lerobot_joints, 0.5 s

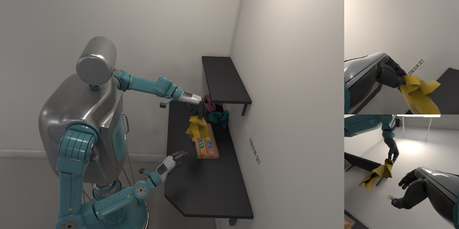R joints -10 22 -15 125 -36 10 62, 438 -105 217, 75 58 -32, 33 9 94, 42, tips 15 18 124, 21 75 125, 4 75 125. L joints 73 18 -53 125 18 -101 55, 514 31 362, 46 -10 -88, -86 19 -47, 0, tips 10 -39 124, 21 -47 125, 4 -52 126. Torso joints 308. Base. Camera 384 -734 961, 0 79 -61, 100 2 3
{"right_j1.pos": -9.6, "right_j2.pos": 22.2, "right_j3.pos": -14.5, "right_j4.pos": 125.1, "right_j5.pos": -35.6, "right_j6.pos": 10.1, "right_j7.pos": 61.9, "right_grip.pos": 44, "right_thumb_x.pos": 15.1, "right_thumb_y.pos": 18.2, "right_thumb_z.pos": 124.4, "right_index_x.pos": 20.8, "right_index_y.pos": 75.4, "right_index_z.pos": 125.3, "right_middle_x.pos": 4.4, "right_middle_y.pos": 75.2, "right_middle_z.pos": 125.3, "left_j1.pos": 72.9, "left_j2.pos": 18.1, "left_j3.pos": -53.0, "left_j4.pos": 124.9, "left_j5.pos": 18.3, "left_j6.pos": -101.0, "left_j7.pos": 55.1, "left_grip.pos": 0, "left_thumb_x.pos": 10.0, "left_thumb_y.pos": -38.7, "left_thumb_z.pos": 124.3, "left_index_x.pos": 21.3, "left_index_y.pos": -47.0, "left_index_z.pos": 124.5, "left_middle_x.pos": 3.9, "left_middle_y.pos": -51.7, "left_middle_z.pos": 125.6, "t1.pos": 308.4, "forward.pos": 0.0, "left.pos": 0.0, "turn_left.pos": 0.0}

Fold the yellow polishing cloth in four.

{"right_j1.pos": -3.7, "right_j2.pos": 4.3, "right_j3.pos": -10.4, "right_j4.pos": 111.6, "right_j5.pos": -33.1, "right_j6.pos": 37.0, "right_j7.pos": 52.1, "right_grip.pos": 43, "right_thumb_x.pos": 15.3, "right_thumb_y.pos": 18.6, "right_thumb_z.pos": 124.5, "right_index_x.pos": 21.6, "right_index_y.pos": 75.5, "right_index_z.pos": 125.8, "right_middle_x.pos": 4.4, "right_middle_y.pos": 74.9, "right_middle_z.pos": 125.4, "left_j1.pos": 72.8, "left_j2.pos": 18.2, "left_j3.pos": -53.0, "left_j4.pos": 125.0, "left_j5.pos": 18.3, "left_j6.pos": -100.9, "left_j7.pos": 55.1, "left_grip.pos": 0, "left_thumb_x.pos": 20.7, "left_thumb_y.pos": -81.2, "left_thumb_z.pos": 100.1, "left_index_x.pos": 17.5, "left_index_y.pos": -21.5, "left_index_z.pos": 108.9, "left_middle_x.pos": 5.3, "left_middle_y.pos": -35.5, "left_middle_z.pos": 116.5, "t1.pos": 308.7, "forward.pos": 0.0, "left.pos": -0.2, "turn_left.pos": 0.0}
